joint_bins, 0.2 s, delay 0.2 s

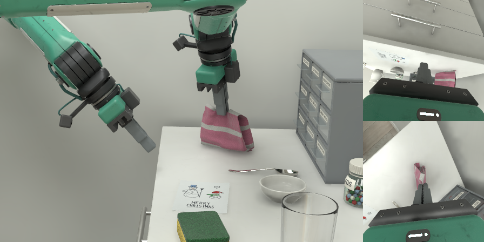R joints 94 34 -110 81 84 -57 123, 746 -205 98, 32 9 -94, 90 28 33, 2. L joints 83 2 -108 98 -141 56 -104, 538 -196 57, 48 -43 -76, 67 74 0, 0. Torso joints 625. Camera -222 -1051 440, 68 68 -28, 71 -70 2

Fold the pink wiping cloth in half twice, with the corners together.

125 133 126 137 120 131 135 0 128 128 128 128 128 128 128 1 128
